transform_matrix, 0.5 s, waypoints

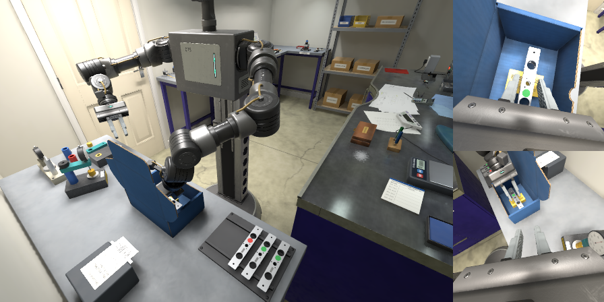R 538 -100 208, 30 64 -71, 91 -42 0, 24. L 593 153 49, -5 -54 -84, -100 9 0, 37. Base. Camera 919 635 597, -69 -45 -56, -53 85 -3
right matrix: 0.299 0.906 0.300 0.538 0.640 -0.423 0.641 -0.100 0.708 0.000 -0.706 0.208; gripper: 0.024
left matrix: -0.073 -0.996 -0.048 0.593 -0.840 0.087 -0.536 0.153 0.538 0.001 -0.843 0.049; gripper: 0.037
base: 0.000 0.000 0.000

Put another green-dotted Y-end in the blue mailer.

right matrix: 0.299 0.906 0.299 0.539 0.640 -0.423 0.641 -0.099 0.708 0.000 -0.706 0.208
left matrix: -0.042 -0.999 -0.029 0.591 -0.842 0.050 -0.538 0.174 0.538 0.002 -0.843 0.105; gripper: 0.034
